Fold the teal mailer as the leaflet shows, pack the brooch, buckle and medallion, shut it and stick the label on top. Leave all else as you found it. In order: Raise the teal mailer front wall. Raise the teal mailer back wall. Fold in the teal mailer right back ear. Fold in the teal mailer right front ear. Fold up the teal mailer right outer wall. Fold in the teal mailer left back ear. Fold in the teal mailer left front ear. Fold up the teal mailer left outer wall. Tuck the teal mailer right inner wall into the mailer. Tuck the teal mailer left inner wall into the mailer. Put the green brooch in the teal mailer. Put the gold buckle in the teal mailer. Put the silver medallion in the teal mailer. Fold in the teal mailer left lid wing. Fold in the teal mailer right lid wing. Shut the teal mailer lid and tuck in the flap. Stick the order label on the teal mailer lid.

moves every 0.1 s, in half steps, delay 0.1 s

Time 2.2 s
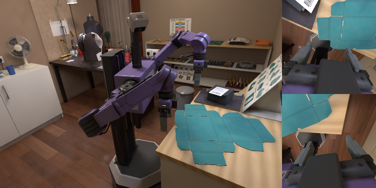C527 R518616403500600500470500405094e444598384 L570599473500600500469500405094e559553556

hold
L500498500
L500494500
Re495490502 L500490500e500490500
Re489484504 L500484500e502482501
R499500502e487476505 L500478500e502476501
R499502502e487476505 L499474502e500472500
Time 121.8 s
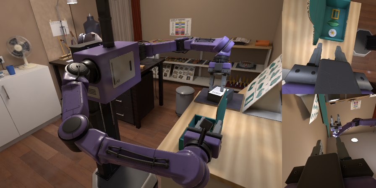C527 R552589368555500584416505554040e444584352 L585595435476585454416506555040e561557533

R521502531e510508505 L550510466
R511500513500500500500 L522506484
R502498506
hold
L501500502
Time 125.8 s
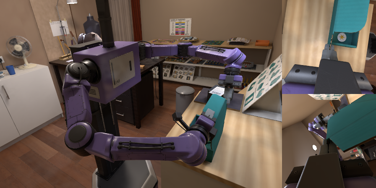C527 R557595387555499583481597514007e444593356 L590608423475585453417506555002e561563521

R498520501463500447500e501506502
R500520500463500447500e503504501
R501520497465500447500
R503518497465500447500
R505518496465500447500e508502504
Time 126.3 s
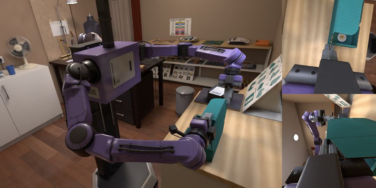C527 R557599387555499583524596485007e445595357 L590608423475585453417506555002e561563521

R507518496463500447500
R507518496463500447500e510498503
R509516495466500450500e510502505 L501500502
R506510498477500465500
R502506499492500488500
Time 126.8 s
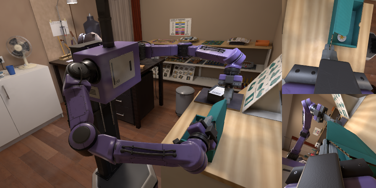C527 R559602386555500583557573462007e447595358 L590608423476585453417507555002e561563521

R497496503512500517500
R493486505528500543507
R489472506540500560500
R487460505544498565522
R484454497542498562500
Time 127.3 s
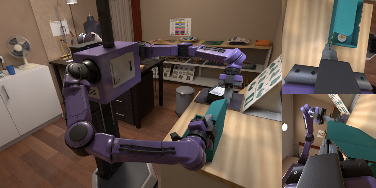C527 R557598387556500583529594480029e444591354 L590608423475584453417506555002e561564521

R481456481535498553520e486470484
R468470450522498535500e474476486
R456486428506496513500e473484488 L499500498
R462500433480488492500e494482494
R478506455459478478500e527478499
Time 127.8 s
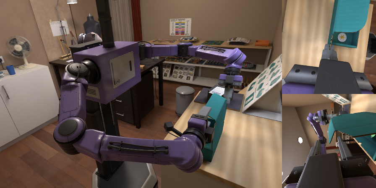C527 R550592376553503585507600493049e439585351 L590608423475585453416506555002e561563521

R495506474443470471500e551472506
R502508482436468467497
R506508485434466468500
R505508484434466468500
R503508484434466468500
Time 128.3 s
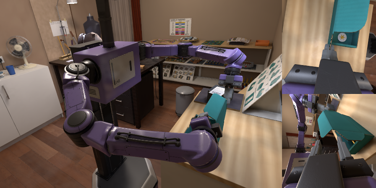C527 R549594371535535587537580453046e451577352 L590608423475585453416506555002e561563521

R503508484434468468500
R503508484434468468500e513474502
R503508484434468468497e508480499
R505508484436468467500e501484497 L501500502
R505508484436468467500e496488495
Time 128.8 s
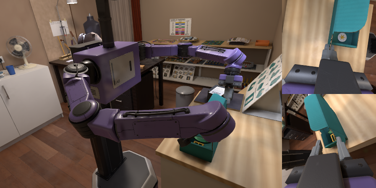C527 R550596367529569567568534436043e455571353 L590608423475585453416506555002e561563521

R505508484434468468500
R504506486439470470497
R503504490459480478500
R501502496482490489500
hold
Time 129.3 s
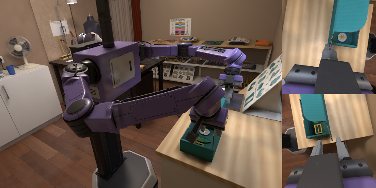C527 R551597364533584542583494445040e452570351 L590608423475585453416506555002e561563521

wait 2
R497498499 L497500499
R506510504500500500500
R517530513497500497500
R525550523497498497493
R526556527
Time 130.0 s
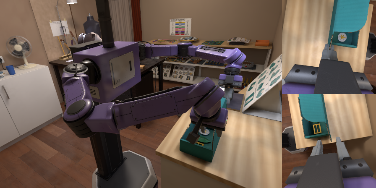C527 R553601365534584541583493445040e453571352 L590608423475585453416506555002e561563521

R520544521499500498488e510524509
R510524511e506520506
Re501510502
hold
R498500501500500500475
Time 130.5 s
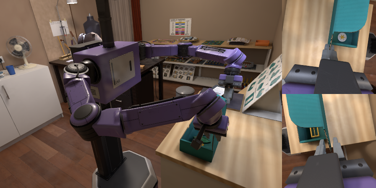C527 R556608369535584541584492446025e454575353 L590608423475585453416505555002e561563521

R501500502 L501500502
hold
hold
R499500503500510500500 L498502501497490499500
R494502506502530499500 L496502501495470498500
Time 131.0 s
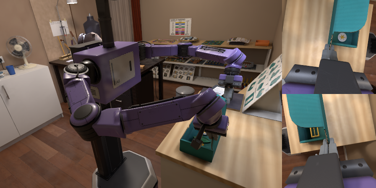C527 R556608369535584541583492444006e454575353 L590608423476585453416506553002e561563522

R491502510503546497500 L492504503495454498500
R489502512503554497500 L489504504493446498500
R491502511505554496500e452500485 L488504502494444500500
R494504513506554498500e464500489 L487504500494444502500e497488541
R496504512506556498500e472498493 L487504498497444503500e495486527
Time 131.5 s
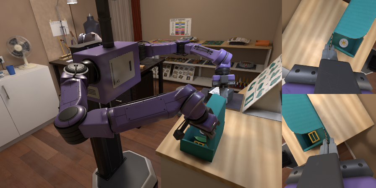C527 R554608371551583525553492416006e443574349 L588608424499582443401508515002e561560534

R494502515503556497500e481492494 L487504498497444503500
R494502515503554497500e488492496 L484504497494446502500
R495502516504554494500e490496497 L484504497494446502500
R497502516504554494500e504496501 L484504495494446502500
R499502515504554492500e511498502 L483504493494446502500
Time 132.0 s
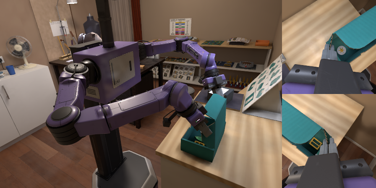C527 R552609375559580502511494401006e440573348 L584608424524580444405507469002e560556537

R499502515502554493500e521502505 L483504493494446500500
R500502517502556493500e528502507 L483504493494446500500
R500504517501554491500e536504511 L483504493491448499500
R500504517502554487500e536508513 L483506493489448498500
R498506518500552483500 L481508494485450493500
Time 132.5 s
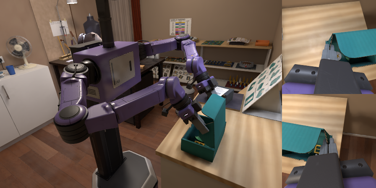C527 R552609379560576477467497406006e446573350 L580609423547575454428503431002e560553530

R496508518497550478500 L479510495482452489500
R491514518490540472500 L477514500479460482500
R485520518483526463500 L475522507475474471500
R479526518477512459500 L475526513472490463500e502542489
R477528514473502459500 L475528515474500460500e504554499
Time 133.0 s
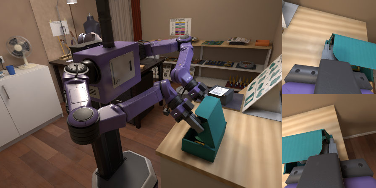C527 R549613383568557453442502419006e450579352 L575613423571556457449498414002e561557523

R481522513476498468500e480538503 L481522511480502467500e501546497
R490514508485498482500 L489514506
R496506501494498494514 L496506501497500492500
R500502500
R500502500500500500500
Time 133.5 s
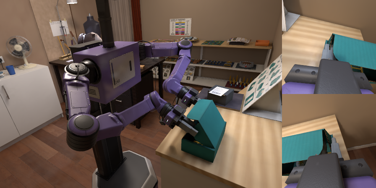C527 R547616385576541449443502418020e447583353 L573616425578541452448498414002e561562523

hold
R489494504
R468482517501500502500
R446472510506500511500
R434466480516500528500
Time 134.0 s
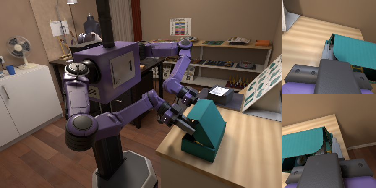C527 R541613387575543450443502418020e445583352 L573616425578541452448498415002e561562523

R441466457521494542507
R456468458518484551500e440442474
R480470473511468556506e468450486
R500470487505456558500
R511470496503450558505
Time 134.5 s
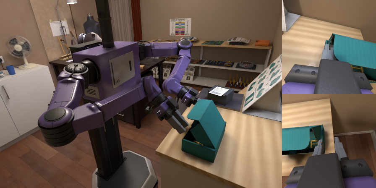C527 R533606380558575467460491409032e435571347 L573616425578541452448498414002e561562523

R515470499502448556500
R515470499502446556504e551468508
R515470499502446554500e562474515
R515472501502444554504
R516474503502444554500
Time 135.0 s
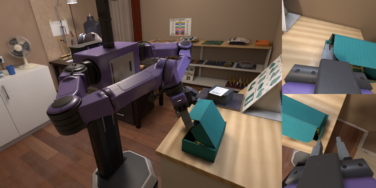C527 R536599380529595488508485401045e447563349 L573616425578541452448498414002e561562523

R523480511502442550504
R531484523504440543500e585480543
R541490539510436535500e590494552
R548498553515434526500e585504557
R554502564520432523500e584508566
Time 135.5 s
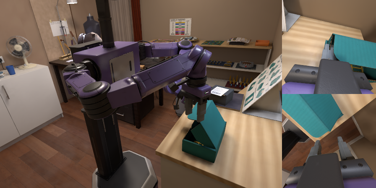C527 R544596386498600501558502419049e467558360 L573616425578541452448498414002e561562523

R557506567522430520500
R546502554518444515503
R526502531511468507500
hold
hold
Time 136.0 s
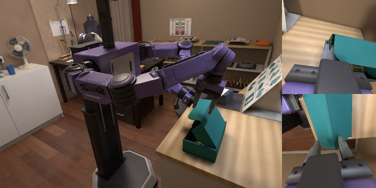C527 R553597396485598510583518447052e481559372 L573616425578541452448498414002e561563523

hold
hold
hold
hold
hold
hold
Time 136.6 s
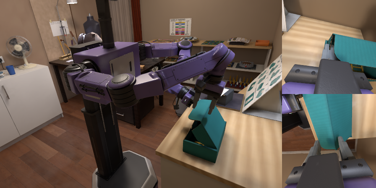C527 R553597396486599510583517447052e480559372 L573616425578541452448498414002e561563523

hold
hold
R500498500
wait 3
R505518496
R509536495498498501496
R508544497497498499500
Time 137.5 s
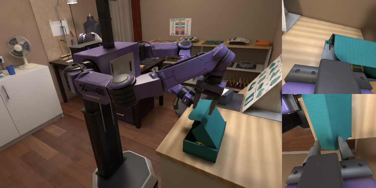C527 R553599396486599509583517447048e481561372 L573616425578541452448498414002e561563523

R504534501496498495491 L500500500500500500518
R500518500498498494500e494524494
Re494516496
hold
R500504500 L496500501
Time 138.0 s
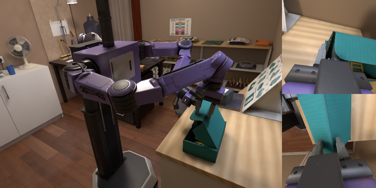C527 R554604396488599508584514448040e480565372 L573616425578541452448499414020e561562523

L479488513
L464478529501500504500
L477470557511500519500
L505466576522500535507
L535464583531498548500
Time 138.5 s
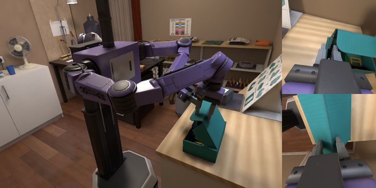C527 R554604395488599508584514448040e480565372 L569611434573552455448499414028e561557532

L549466576534500556500e474452596
L560468551536508555500e479466567
L560476528531520548492e487482530
L551488493524540532500e498494505
L540504467516558516497e505510490
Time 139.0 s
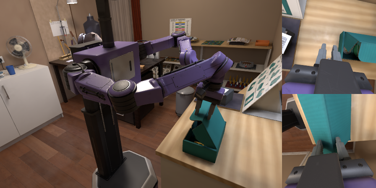C527 R554604396488599508584514448040e480565372 L582605444542584467439500421019e557550546

L531516449510570505500e510520475
L528520442507574502497e512524468
L528520440504576501500e513526459
L528520440504578499497e515530446
L525520438504578499500e514530436
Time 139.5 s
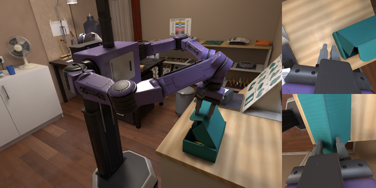C527 R554604396488599508584514448040e480565372 L589609431516588456405502469009e560555537

L525522438504578499500e514534417
L527522438506576498500e508538406
L528522440506576498497
R498506501499500498500 L523522437506574498500
R497510503497500497500 L514524436504568499495
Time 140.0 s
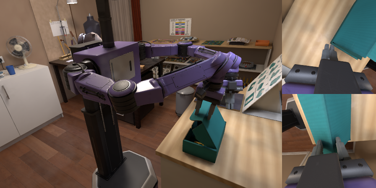C527 R554604396488599508584514448040e480565371 L595614417489590458405502530003e561563514

R495512504496500495500 L490530429502550499500
R495514504495500493500 L467538423502530499500
R495514504495500491500 L449542414
R495514504494500489500 L440546411501504497500
R495514504494500489500 L440546419
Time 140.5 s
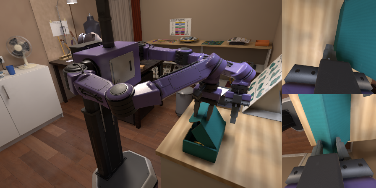C527 R553606396495600503585506447040e478567369 L587623399478590463415501553000e552567488

R496514501494500489500 L447548432
R498510501 L454548446
L458546459
L471530476
L481514494e507512508
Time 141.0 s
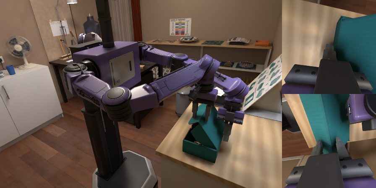C527 R552608397500600501585501447040e476569367 L576633387479591463415502553000e544572478

hold
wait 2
L500502500
hold
R500504500 L501500502
hold
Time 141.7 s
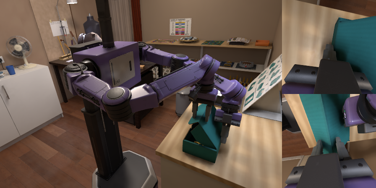C527 R552608397499600501585501447040e476569367 L575633387479591463415502553000e546572480

hold
R496512501495500491500
R494522502487500481495
R492528503482502472500e469536477
R494528502481502469492e468542479
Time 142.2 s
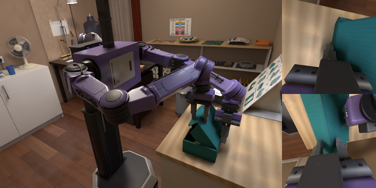C527 R552610397509599494584489447036e472572364 L575633387479591463415502553000e546572480

R495530504484500472500e468538481
R496530501485500475497e475532488 L501502497
R496534501487500481500e477524489
R497534499491500486500e480524492
R497536499492500488500e484524495
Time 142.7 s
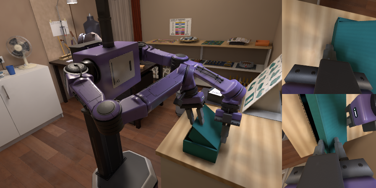C527 R550616398528594483580467450032e467578361 L575633387479591463415502553000e545572479

R497536499492500488500
R496534501490500484500
R492530503490500482500
R489528506491500486500
R486526507495500491505
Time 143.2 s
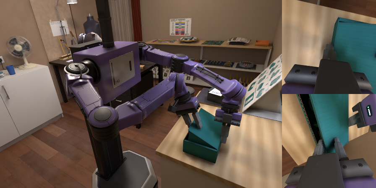C527 R549622399539589476575454453032e462583360 L575633387479591463415502553000e545572479

R482524510500500500500
R481522511505500509513e496512501
R482526510508500512500
R486526509509500514507
R489528506506500511500
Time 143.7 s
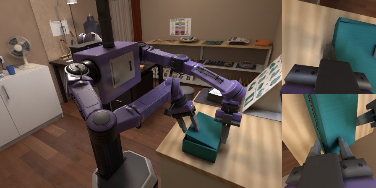C527 R545628401535591478577459451060e461585360 L575633387479591463415502553000e546573480

R493526505505500509500
R497524503504500507500
R499522503504500507500 L503496503
L521476512
R500504500 L540452524
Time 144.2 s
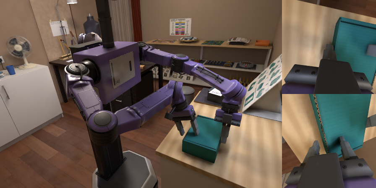C527 R544633402530593481579464450060e462586361 L576632388479591463415502553000e546572480

R500476500e502494499 L551430544
R502450495501500504500e508480497 L549422563500502500500
R510440475506500511500e509470495 L539430582500502494500
R521450450511500519483e511468496 L525446597498502488510
R528462429517502526500e518472502 L511470611497502480506e551482654
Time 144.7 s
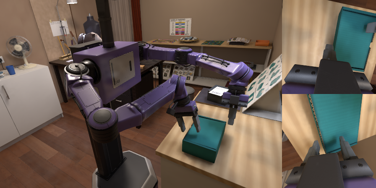C527 R546624397524596485581471449046e463582360 L586616403483591463416506553010e556564497

R533468417519502530476 L498488617496502476500e536490665
R533470412519500531500 L491498622495502472506e519496660
R531472419519500530479 L488500625495504472508
R520480447513500519500 L486500625494504470500
R509490476 L487500627494502470503
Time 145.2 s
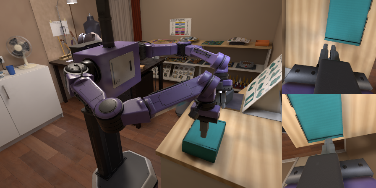C527 R553617379502600500585498447000e471575363 L586615431503591458420527554010e560562534

L487502627496502470500
L488500625497502472504e449506634
L489500622497504472500
L489502622494504470504
L490502624496504470500
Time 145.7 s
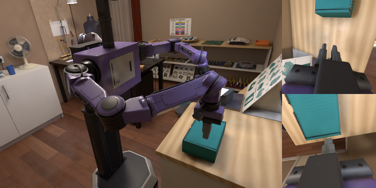C527 R553617379501600500585499447000e471575363 L584614460524585454431549553021e547563566

L488500625496502470503
L490500624496502470500
L489502622494502470504e363494594
L493504615494502470500e362490573
L498506598493502473503e375486554
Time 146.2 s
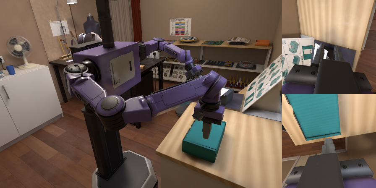C527 R553617379501600500585499447000e471574364 L582615489544574449446567551028e518562590

L513518557489500474500
L528530514486500477500
L541544477483500481500
L542546462483500482500
L528530469487500487500
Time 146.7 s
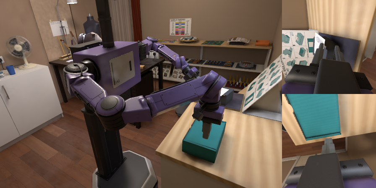C527 R553617379502600500585498447000e471574363 L588622493556559442460581543031e514564592

L512512485
hold
hold
hold
L501500497
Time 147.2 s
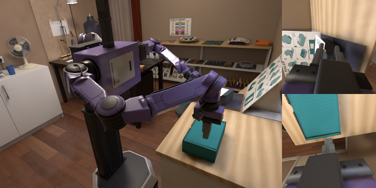C527 R553617379502600500585498447000e471574363 L590623491557556440462583541031e516565591

hold
L504500494
L514500485500502500500
L524500477
L526500476
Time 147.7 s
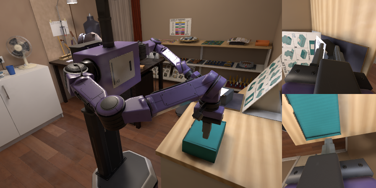C527 R553617379502600500585498447000e471574363 L592623488557556440462583541031e519565589

L524500477
R500500500 L520500478
L522500478
L522502478
L519502481
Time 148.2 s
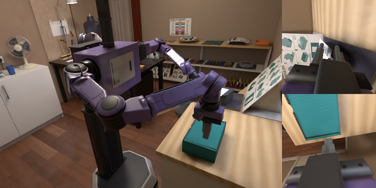C527 R553617379502600500585498447000e471574364 L597624483557556439462583541031e527565585

L509502489
hold
hold
hold
L500500500500500500469
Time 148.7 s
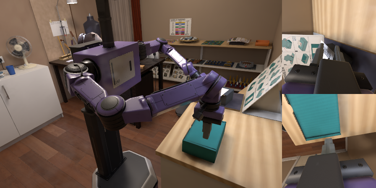C527 R553617379502600500585498447000e471574364 L599624482557556440462583541031e529565584

hold
hold
hold
L502494499
R501502497 L504484499
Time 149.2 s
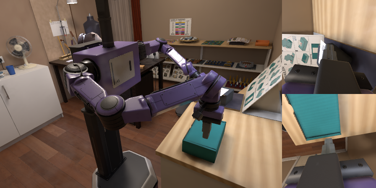C527 R553617379502600500585498447000e471574364 L598624482557556440462583541000e529565584

L507468502
L508456506
L510446509
L508440512
R501498502 L510432516503500501500
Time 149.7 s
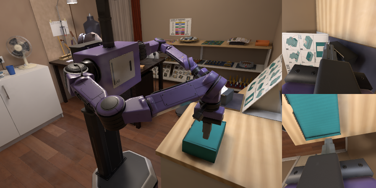C527 R553617379501600500585499447000e471574363 L600613483557556440462583541000e525565586

L512426515
L508438510
L504464505501500502500
hold
hold
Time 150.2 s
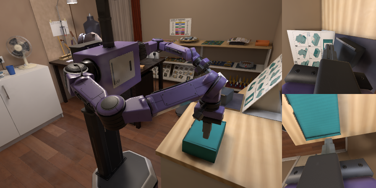C527 R553617379502600500585498447000e471574364 L601602486556558441461582542000e523565588

hold
L477498464503518501500
L454498429505534502500
R499502498 L437496403507546502500
L436498399507548502500
